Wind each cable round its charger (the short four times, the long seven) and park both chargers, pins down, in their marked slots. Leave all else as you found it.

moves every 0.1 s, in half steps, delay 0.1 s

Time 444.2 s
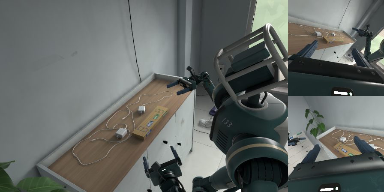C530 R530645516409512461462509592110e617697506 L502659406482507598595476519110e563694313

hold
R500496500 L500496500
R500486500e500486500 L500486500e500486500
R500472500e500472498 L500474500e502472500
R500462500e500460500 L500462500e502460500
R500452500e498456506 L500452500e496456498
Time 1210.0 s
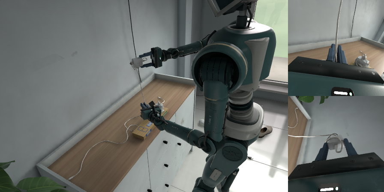C530 R487602529410500456500400500050e606599582 L487667516457500590589514543009e559651410

hold
L500502498
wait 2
L500500500500500500540
L500500500500500500540
L500500500500500500540
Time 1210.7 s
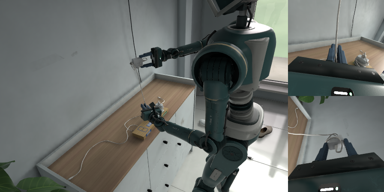C530 R487602529410500456500400500050e606599582 L487668515457500590589514543009e560651410

L500500500500500500532
hold
hold
hold
hold
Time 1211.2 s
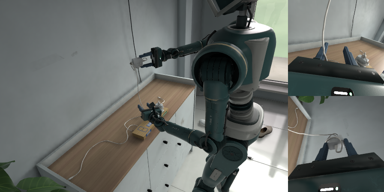C530 R487602529410500456500400500050e606599582 L487668515457500590589514543050e560651410

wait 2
L502500500500500500510
L505498490
L513496475
L520492457
L527488444
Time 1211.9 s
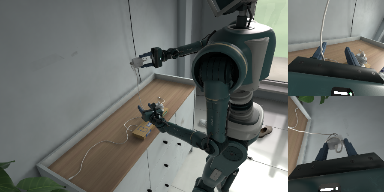C530 R487602529410500456500400500050e606599582 L489667511457500590589514543060e561651408

R498502500 L529482438500502500500
R494506498502500496500 L527474438500504500510
R486510497506500492500 L515460451502506498500
R480516497509498489500 L502444468502510496500
R472520498511498487500 L491434486504514496500
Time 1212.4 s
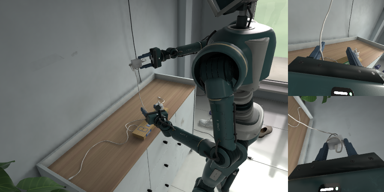C530 R485604528410505456496400497050e604601581 L495660496460501591591512540070e565647390

R466524498513498483500 L482430499504514494500
R464530496515498479500 L478430507504514494500
R462532498519498477500 L476428507502516494500
R462532496521496475500e445468491 L476430507502516492500
R464532496522496471500 L476432507502514494500
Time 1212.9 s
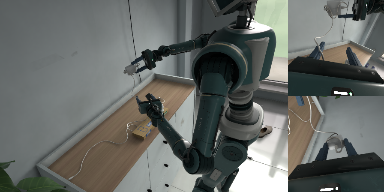C530 R474612527416531456475405480050e590595579 L488640496473501596596505527070e529634372

R466530498522498469500 L480436507504514494500
R470530498522498467500 L482444505502512494500
R476526497524496467500 L486454505502510496500
R482522497526496464500 L488466503502508498500
R490514499524498465500 L494480500
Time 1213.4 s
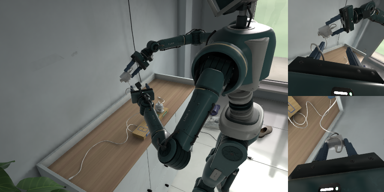C530 R466620526432564464449424460050e574586572 L483626497483500599599500517070e514623371

R496510496524498463500
R504504496524498463500
R510498495522496463500
R516494495522498465500
R520490495520498467500
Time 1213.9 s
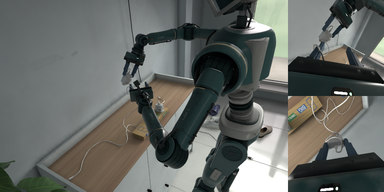C530 R468621525461590479429456445050e560574561 L483625497483500599599500517070e513622371

R524484495518498467500
R526480493518498467500
R526478493516498471500
R528478492514498473500
R526480495513500477500
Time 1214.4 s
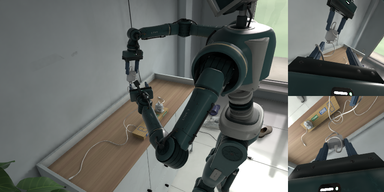C530 R474616523486599493422484440050e553567552 L483625497483500599599500517070e513622371

R520482495511500481500
R516486495507500488500
R512490495504500492500
R506494498502500494500
hold
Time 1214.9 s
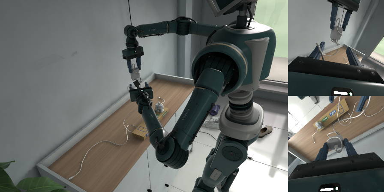C530 R479613522500600500421500439050e550563545 L483625497483500599599500517070e513622371

hold
hold
hold
hold
R500500500500492500500 L502506504490502499500
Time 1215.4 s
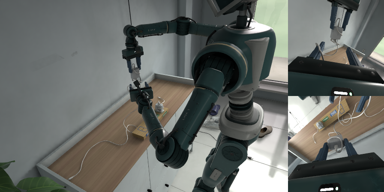C530 R479613522500600500421500439050e550563545 L483625497483500599599500517070e513622371

R500500500500484500500 L504512506480502495500
R500500500500484500500 L502516500476500495500e424396498
R500498500500488500500 L500518496474500495500e438404506
R502498500500488500500 L502518496474500495500
R500498500500488500500 L502520498472500496500
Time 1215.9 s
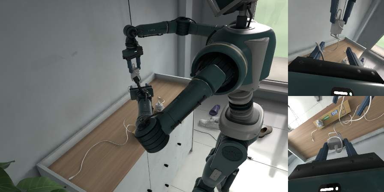C530 R479613521500600500430500429050e550563545 L483629497484522596599500516070e496598371

R500500502500488500500 L502522498470500494500e461424522
R500500500500486500500 L502522496468500494500
R500500500500484500500 L506526496466502494500
R500498500500482500500 L504526496459502492500e467412550
R500500500500482500500e500498500 L504530496456500493500e469404562
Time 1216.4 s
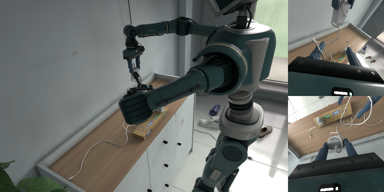C530 R479613522500600500439500421050e550563545 L483634496486547587599500516070e488582377

R500500500500482500500 L506530494454500493500e474398576
R500500500500482500500 L503528490454500493500e484408575
R500498500500480500500 L503524486456500493500e494422570
R500498500500480500500 L506510470464500494500e504444534
R500498500500482500500 L507488452474500495500e511470483
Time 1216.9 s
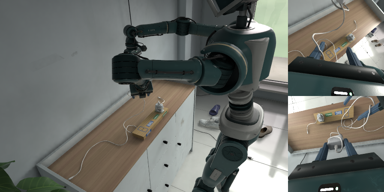C530 R479613522500600500456500410050e550563545 L484641491490581558599501516070e483556396

R500498498500482500500 L509474441484500497500e515498443
R500500498500480500500 L511470443e520518425
R500500500500480500500 L506474470510500501500e520542425
R500500500500482500500 L498478500530500504500e518556435
R500498500500482500500 L495482516542500508500e517554449
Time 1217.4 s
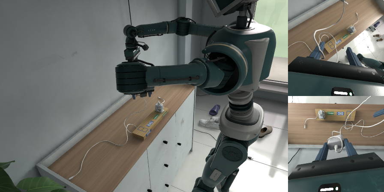C530 R479613522500600500471500404050e550563545 L486634481490581558599500516070e487559382

R500500500500482500500 L495484522544498507500e516554459
R502500500500482500500 L495484522544500505500e516562465
R502500500500482500500 L495484522542500506500
R500500500500482500500 L495486516538500506500
R500498500500486500500 L497488512532500506500
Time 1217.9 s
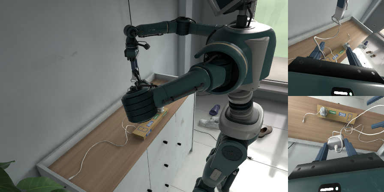C530 R479613522500600500488500401050e550563546 L485631487486551585599500517070e492575370

R500498500500488500500 L497488512530500506500
R500500500500488500500 L497488512528500506500
R500500500500488500500 L497490510526500505500
R500500500500490500500 L499490510526500505500
R500498500500488500500 L499490510526500505500
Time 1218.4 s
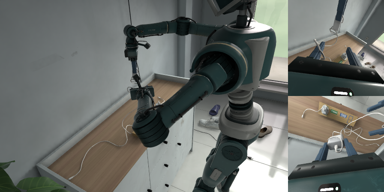C530 R479613522500600500500500400050e550563546 L484627491485524596599500516070e500597365

R500498500500486500500 L497488510528500504500
R500500500500484500500 L495488510528498506500
R500500500500482500500 L494492506522498505500
R500500500500482500500 L496494502516498503500e545564509
L498496500510498501500
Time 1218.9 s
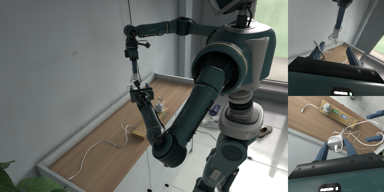C530 R479613522500600500514500401050e550563546 L484625493484503599599500516070e511615366

hold
hold
L500500502
hold
hold
L504506502488502499500
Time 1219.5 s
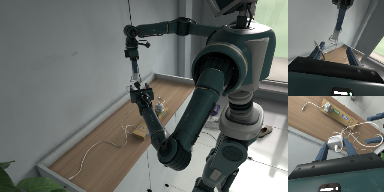C530 R479613522500600500516500401050e550564546 L484625494483500599599500517070e515621367

L506514502476502495500
L502518496472500496500
L502520494474500495500e444410503
L500518494474500495500e454422509
L502518494474500495500
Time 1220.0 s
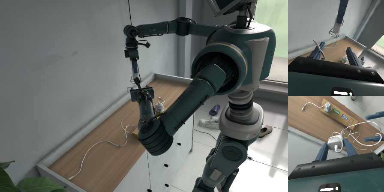C530 R479613522500600500516500401050e550564546 L484629493484521596599500516070e501602367

L502520494472500496500
L502520494470500494500
L504520494470500494500e472438528
L504524494466502494500e474442530
L504530492458502492500e469432546
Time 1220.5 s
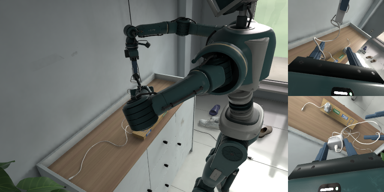C530 R479613522500600500516500401050e550564546 L484635491486550585599500517070e490580374

Re500500500 L503534488449500491500e467418560
L505536486443500491500e470414572
L505534482443500491500e477422581
L505532480443500491500e482442579
L503530482445500491500e484470575
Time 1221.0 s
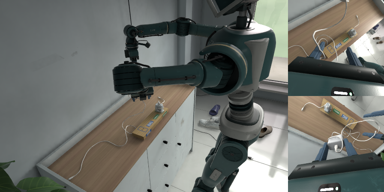C530 R479612522500600500516500401050e550564546 L485643486491586550599501517070e483560392

L505530482445500491500e486492573
L507528480445500489500e488498579
L507526480445500489500
L505514478449500491500
L505480476464500496500e500498534
